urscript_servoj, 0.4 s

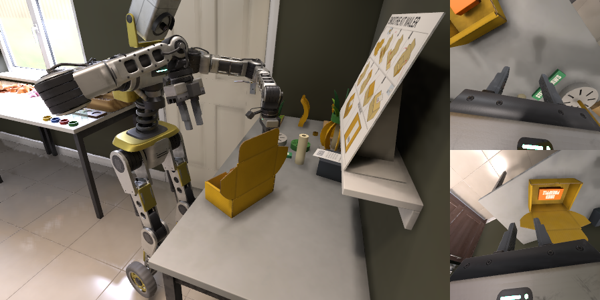R joints 97 47 -76 126 89 -100 78, 386 -150 1123, 29 0 -96, 0 100 1, 36. L joints 79 46 -90 98 82 -83 93, 459 210 937, 0 0 -100, -65 76 -1, 63. Torso joints 467. Base. Camera 855 -672 1407, -50 73 -47, 82 57 2
servoj([1.6991, 0.8122, -1.3189, 2.1932, 1.5585, -1.7391, 1.3685]) # right
rq_move(172) # right
servoj([1.3845, 0.8085, -1.5649, 1.7057, 1.4254, -1.4556, 1.6174]) # left
rq_move(109) # left
set_torso([0.467])
set_base([0.000, 0.000, 0.0000])

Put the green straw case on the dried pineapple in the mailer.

servoj([1.3045, 1.0304, -1.5654, 1.6356, 1.4190, -1.3594, 1.0383]) # left
rq_move(116) # left
set_base([0.000, 0.000, 0.0002])
